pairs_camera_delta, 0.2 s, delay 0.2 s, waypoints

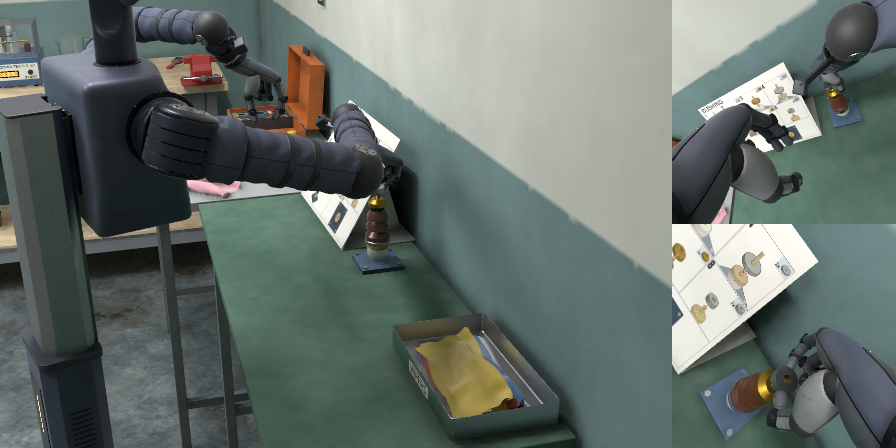R 96 -69 1946, 3 92 38, 73 -28 62, 16, tips 17 25 107, 17 67 108, 6 45 63, -10 42 56, -22 42 51. L -152 -236 1877, 4 94 33, -86 21 -47, 33, tips 16 -22 125, 24 -71 126, 6 -71 126, -10 -40 66, -22 -39 59. Base. Camera 843, -2 -93 -37

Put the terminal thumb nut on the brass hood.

R: position x=-1 y=+3 z=+1 grip=-15 thumb thumb_x=+1 thumb_y=+5 thumb_z=-3 index index_x=+1 index_y=-7 index_z=-3 middle middle_x=+0 middle_y=+0 middle_z=+0 ring ring_x=+0 ring_y=+0 ring_z=+0 little little_x=+1 little_y=-1 little_z=+0 | L: position x=+0 y=+1 z=+0 rotation rx=+0.0 ry=-0.2 rz=-0.2 grip=+1 thumb thumb_x=+0 thumb_y=+0 thumb_z=+0 index index_x=+0 index_y=-1 index_z=+0 middle middle_x=+0 middle_y=+0 middle_z=+0 ring ring_x=+0 ring_y=-1 ring_z=-1 little little_x=+0 little_y=+0 little_z=-1 | base forward=+0 left=+0 turn_left=+0.0
